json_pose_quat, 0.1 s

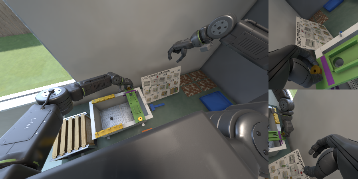R 422 -360 547, 0 0 -100, 82 58 0, 27, tips 12 19 104, 20 59 105, 5 59 105, -8 34 56, -18 33 50. L 509 -116 258, 0 0 -100, -20 98 0, 18, tips 15 -23 104, 20 -54 105, 4 -54 105, -8 -36 47, -19 -35 43. Base. Head -19 57. Camera 119 -25 865, 51 -18 -84, -33 -94 0
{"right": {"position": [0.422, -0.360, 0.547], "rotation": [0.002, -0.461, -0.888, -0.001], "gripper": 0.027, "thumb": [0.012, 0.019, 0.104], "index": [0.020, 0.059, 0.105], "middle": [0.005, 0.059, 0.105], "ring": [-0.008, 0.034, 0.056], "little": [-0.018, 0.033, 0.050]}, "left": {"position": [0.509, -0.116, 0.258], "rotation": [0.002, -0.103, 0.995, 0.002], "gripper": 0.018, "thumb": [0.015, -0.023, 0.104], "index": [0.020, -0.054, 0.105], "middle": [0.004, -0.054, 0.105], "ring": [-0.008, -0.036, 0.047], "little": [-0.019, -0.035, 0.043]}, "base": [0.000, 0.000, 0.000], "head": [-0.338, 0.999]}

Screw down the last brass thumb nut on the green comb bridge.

{"right": {"position": [0.423, -0.361, 0.547], "thumb": [0.013, 0.019, 0.104], "index": [0.020, 0.058, 0.105], "little": [-0.018, 0.033, 0.049]}, "left": {"position": [0.509, -0.116, 0.259], "rotation": [0.000, -0.088, 0.996, -0.001], "gripper": 0.003, "thumb": [0.012, -0.055, 0.090], "index": [0.017, -0.037, 0.099], "middle": [0.004, -0.040, 0.098], "little": [-0.018, -0.035, 0.043]}, "base": [0.000, 0.000, -0.001], "head": [-0.336, 0.999]}
